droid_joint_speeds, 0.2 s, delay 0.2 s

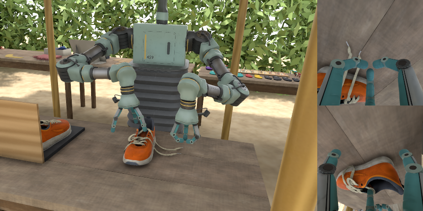R joints 66 31 -84 120 97 -105 2, 407 -70 75, 8 14 -99, -47 88 8, 142, tips 0 -82 147, 71 41 147, -71 41 147. L joints 52 30 -54 98 110 -136 -16, 495 173 67, 0 0 -100, 51 86 0, 13, tips 0 15 132, 12 -7 132, -12 -7 132. Torso joints 394. Base. Camera 1448 172 535, -94 -11 -32, -13 99 5

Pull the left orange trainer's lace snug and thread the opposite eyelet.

[-0.18, 0.00, 0.01, -0.13, -0.21, 0.09, -0.18, 0.00, 0.000, 0.000, 0.000, 0.000, 0.000, 0.000, 0.000, 0.000, 0.000, -0.02, -0.06, 0.00, -0.02, -0.05, -0.01, -0.15, 0.90, 0.000, 0.000, 0.000, 0.000, 0.000, 0.000, 0.000, 0.000, 0.000, 0.000, 0.000, 0.000, 0.00]
